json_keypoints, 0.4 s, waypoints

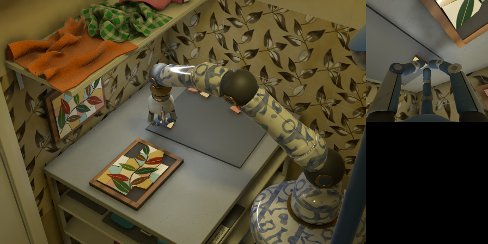R 641 -46 73, 19 -21 -96, 96 22 14, 10, tips 0 -14 146, 11 6 145, -11 6 145. Base. Camera -162 1028 1206, 42 -63 -65, -84 -55 -1
{"arm": {"points": [619.0, -20.8, 188.2, 626.8, -49.5, 71.0, 656.2, -42.7, 75.2], "thumb": [0.0, -14.4, 146.0], "index": [11.0, 6.4, 145.1], "middle": [-11.0, 6.2, 145.4]}, "base": [0.0, 0.0, 0.000]}

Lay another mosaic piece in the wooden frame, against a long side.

{"arm": {"points": [637.8, -121.6, 186.1, 646.2, -156.8, 70.4, 678.9, -150.9, 75.9], "thumb": [0.0, -14.8, 146.9], "index": [12.8, 7.7, 146.3], "middle": [-12.8, 7.7, 146.7]}, "base": [0.2, -0.1, 0.000]}
